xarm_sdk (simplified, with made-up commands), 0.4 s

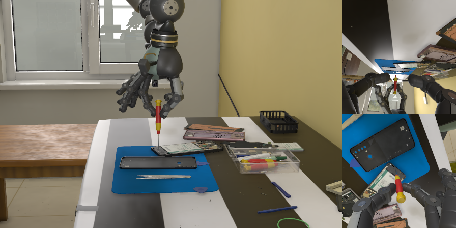R 345 60 806, -7 7 -99, -91 41 10, 6, tips 0 -12 144, 23 78 145, 0 11 146, -23 78 145. L 348 270 788, 0 -71 -71, 100 0 0, 29, tips 0 24 129, 23 -102 129, 0 -23 131, -23 -103 129. Base. Camera 321 -1054 1051, 4 97 -22, 100 -4 0
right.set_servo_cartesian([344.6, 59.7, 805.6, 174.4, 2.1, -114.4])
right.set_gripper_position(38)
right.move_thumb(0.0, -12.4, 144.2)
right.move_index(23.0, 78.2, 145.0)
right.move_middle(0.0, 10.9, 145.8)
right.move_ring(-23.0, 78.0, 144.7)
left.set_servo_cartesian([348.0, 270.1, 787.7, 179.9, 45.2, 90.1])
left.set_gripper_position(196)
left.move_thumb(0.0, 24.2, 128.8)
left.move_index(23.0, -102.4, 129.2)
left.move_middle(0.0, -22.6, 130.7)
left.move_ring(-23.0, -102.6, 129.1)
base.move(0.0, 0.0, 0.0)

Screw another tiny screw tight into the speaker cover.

right.set_servo_cartesian([342.4, 61.1, 806.2, 173.9, 2.0, -61.1])
right.set_gripper_position(0)
right.move_thumb(0.0, 5.8, 135.8)
right.move_index(23.0, 77.9, 145.1)
right.move_middle(0.0, -18.4, 129.6)
right.move_ring(-23.0, 78.3, 144.6)
left.set_servo_cartesian([348.2, 270.1, 788.1, 179.9, 45.1, 90.1])
left.move_thumb(0.0, 24.1, 128.8)
left.move_index(23.0, -101.6, 130.0)
left.move_middle(0.0, -22.7, 130.7)
left.move_ring(-23.0, -102.6, 129.2)
